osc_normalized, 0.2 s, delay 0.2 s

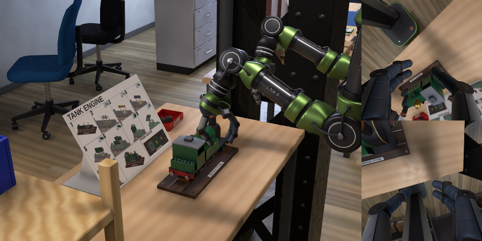R 463 -143 1084, -3 -14 -99, -14 -98 14, 42, tips 0 -30 146, 12 29 146, -12 29 147. L 461 217 1083, -10 -10 -99, 72 68 -14, 38, tips 0 28 146, 12 -27 147, -12 -27 147. Base. Camera -82 1416 1756, 44 -79 -42, -88 -48 -2

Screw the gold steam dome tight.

done
